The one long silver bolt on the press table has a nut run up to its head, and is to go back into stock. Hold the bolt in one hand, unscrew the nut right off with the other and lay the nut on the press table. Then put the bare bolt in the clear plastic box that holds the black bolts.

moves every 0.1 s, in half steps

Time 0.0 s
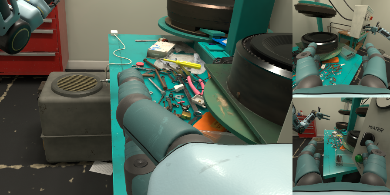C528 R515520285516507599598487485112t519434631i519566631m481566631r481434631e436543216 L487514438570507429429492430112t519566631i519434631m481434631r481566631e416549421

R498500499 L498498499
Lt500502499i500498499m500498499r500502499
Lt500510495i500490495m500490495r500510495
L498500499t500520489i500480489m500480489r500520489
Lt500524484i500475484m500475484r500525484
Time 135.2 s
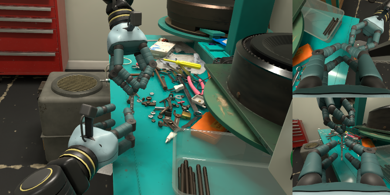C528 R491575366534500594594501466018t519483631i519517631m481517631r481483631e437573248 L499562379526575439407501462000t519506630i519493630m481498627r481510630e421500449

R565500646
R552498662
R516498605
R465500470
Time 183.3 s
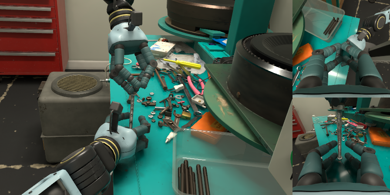C528 R499590386533518593594500466018t519483631i519517631m481517631r481483632e439574269 L500562381526574438407501462000t519506630i519493630m481498627r481511630e421500449

R460498458
R432500348
R449500336
R485498404
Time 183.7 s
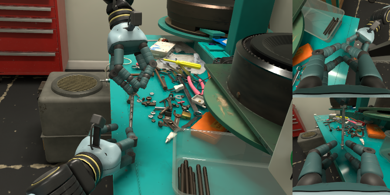C528 R491590369533519592594500466018t519483631i519517631m481517631r481483631e432574257 L499562380526575439407501462000t519506630i519493630m481498627r481511630e421500449

R536498541
R565502649
R548498661
R508498599
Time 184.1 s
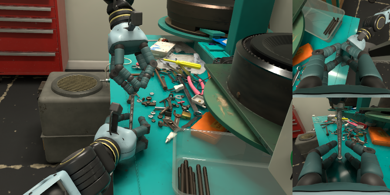C528 R498590384533518593594500466018t519483631i519517631m481517631r481483632e439575268 L500562380526574438407501462000t519506630i519493630m481498627r481511630e421500449

R461498459
R432500348
R449500336
R485498404
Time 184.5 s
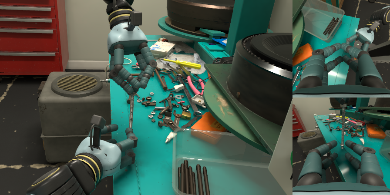C528 R492590371534519592594500466018t519483631i519517631m481517631r481483631e432574257 L499562380526575438407501462000t519506630i519493630m481498627r481511630e421500449

R536500541
R567500650
R548500661
R509498597
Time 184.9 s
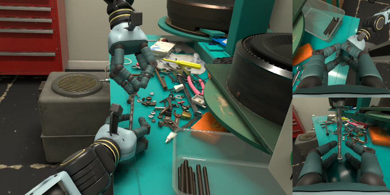C528 R499591386533518593594500466018t519483631i519517631m481517631r481483632e439575268 L500562381526574438407501462000t519506630i519493630m481498627r481511630e421500449

R460498458
R432498348
R448498338
R485498404
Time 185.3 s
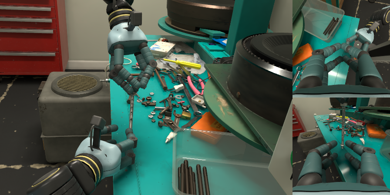C528 R491591369533519592594500466018t519483631i519517631m481517631r481483631e433574257 L499562380526575439407501462000t519506630i519493630m481498627r481511630e421500449

R536500541
R565502649
R548500661
R509498597
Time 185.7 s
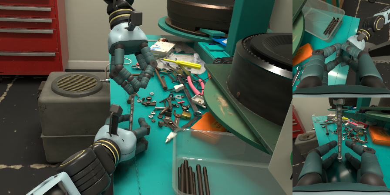C528 R499591386533518593594500466018t519483631i519517631m481517631r481483632e440575268 L500562381526574438407501462000t519506630i519493630m481498627r481511630e421500449

R461498459
R433500347
R448500338
R479498389
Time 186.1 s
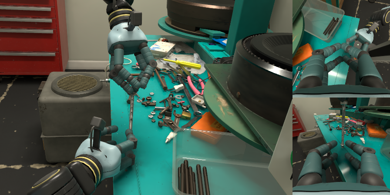C528 R491591369533519592594500466018t519483631i519517631m481517631r481483631e433574256 L499562380526575439407501462000t519506630i519493630m481498627r481511630e421500449

R503498451
R508500483
hold
hold
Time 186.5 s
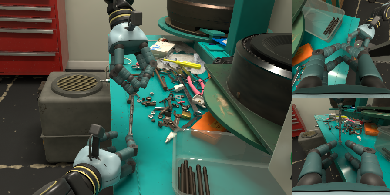C528 R492591366533519592594500466018t519483631i519517631m481517631r481483631e434573250 L500562380526574438407501462000t519506630i519493630m481498627r481511630e421500449

hold
hold
R536498590496500502500
R560494668492500504500
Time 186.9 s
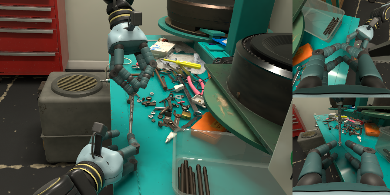C528 R494591371533519592594500466018t519483631i519517631m481517631r481483631e435573252 L499562380526575439407501462000t519506630i519493630m481498627r481511630e421500449

R548490674
R509492604
R460496463
R433498350
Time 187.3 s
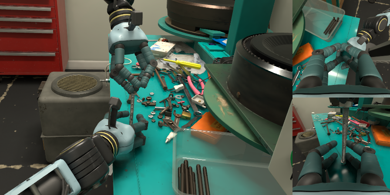C528 R496591384533523592594500466018t519483631i519517631m481517631r481483631e436574273 L500562381526574438407501462000t519506630i519493630m481498627r481511630e421500449

R448498338
R485498404
R535500543
R567502650
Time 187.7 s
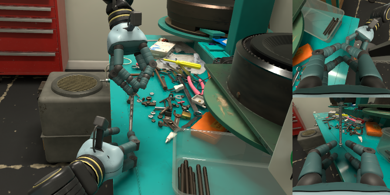C528 R494591372533522592594501466018t519483631i519517631m481517631r481483631e431573257 L499562380526575439407501462000t519506630i519493630m481498627r481511630e421500449

R548498661
R509496597
R460498458
R432500348
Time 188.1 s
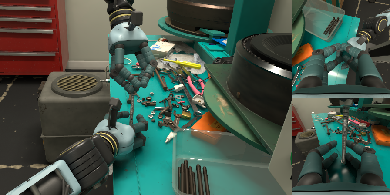C528 R496591384533523592594500466018t519483631i519517631m481517631r481483631e436574273 L500562381526574438407501462000t519506630i519493630m481498627r481511630e421500449

R448498338
R485496404
R536498541
R567502650
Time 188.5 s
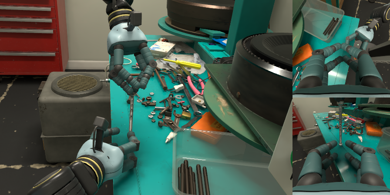C528 R494591372533522592594501466018t519483631i519517631m481517631r481483631e431574257 L499562380526575439407501462000t519506630i519493630m481498627r481511630e421500449

R548500661
R509496597
R461498459
R432498348
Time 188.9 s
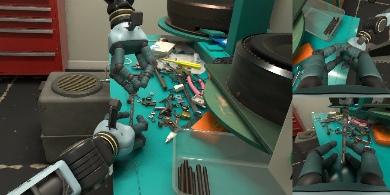C528 R496591384533523592594500466018t519483631i519517631m481517631r481483631e436574273 L500562381526574438407501462000t519506630i519493630m481498627r481511630e421500449

R448500338
R483498402
R536500541
R567500650
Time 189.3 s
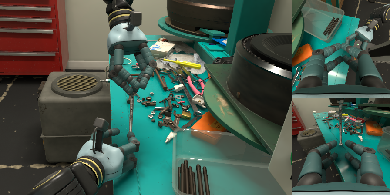C528 R494592372533522592594501466018t519483631i519517631m481517631r481483631e432574256 L499562380526575439407501462000t519506630i519493630m481498627r481511630e421500449

R550498662
R509496597
R460498458
R432500348
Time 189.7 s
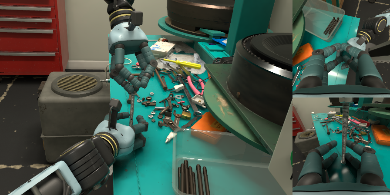C528 R496592384533523592594500466018t519483631i519517631m481517631r481483631e436574273 L500562381526574438407501462000t519506630i519493630m481498627r481511630e421500449

R448500338
R485498404
R536498541
R566500648
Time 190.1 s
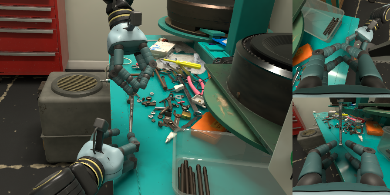C528 R494592372533522592594501466018t519483631i519517631m481517631r481483631e432574256 L499562380526575439407501462000t519506630i519493630m481498627r481511630e421500449

R549500660
R509498597
R461498459
R433498350
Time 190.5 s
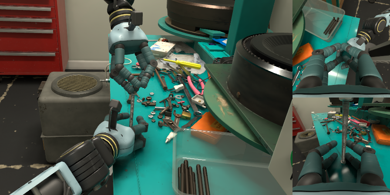C528 R496592384533523592594500466018t519483631i519517631m481517631r481483631e437574273 L500562381526574438407501462000t519506630i519493630m481498627r481511630e421500449

R448498338
R483496402
R536498541
R566500648
